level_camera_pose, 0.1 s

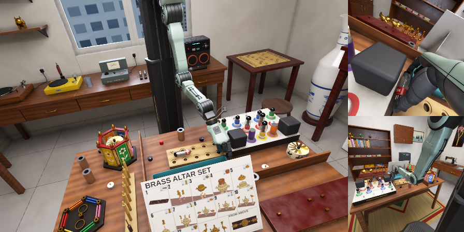R 205 763 748, 21 98 2, 20 -2 -98, 68, tips 19 -4 150, 20 112 150, 8 53 83, -13 49 74. Base. Camera 818, -6 56 82, 99 10 0
R551691437521598502520498402068t500500500i500500500m500500500r500500500 B500500500

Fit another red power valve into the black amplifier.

R550688437521598502520498402053t500510502i500490501m500500497r500501497
